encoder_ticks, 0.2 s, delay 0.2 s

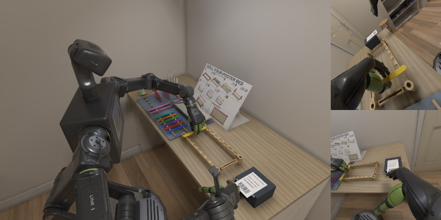R joints 54 78 -55 99 -57 55 -165, 449 -287 180, -26 71 -66, 97 18 -18, 96, tips 15 -12 123, 21 106 124, 4 106 125, -13 107 122, -28 104 102. L joints 61 50 -66 103 86 -60 -23, 466 136 80, 0 -1 -100, -36 93 0, 15, tips 15 -32 125, 24 -62 125, 6 -62 126, -10 -41 63, -22 -40 57. Torso joints 350. Base. Camera 271 -718 839, 4 82 -57, 99 -10 -7
2658,2939,1419,3172,1395,2675,174,96,15,-12,123,21,106,124,4,106,125,-13,107,122,-28,104,102,2738,2614,1293,3225,3026,1368,1789,15,15,-32,125,24,-62,125,6,-62,126,-10,-41,63,-22,-40,57,350,0,0,2048

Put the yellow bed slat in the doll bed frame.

2657,2941,1419,3174,1396,2673,174,96,15,-12,123,21,106,124,4,106,125,-13,107,122,-28,104,102,2777,2477,1261,3088,2999,1370,1781,1,15,-35,125,23,-62,125,6,-61,125,-10,-41,63,-21,-40,56,351,0,0,2048
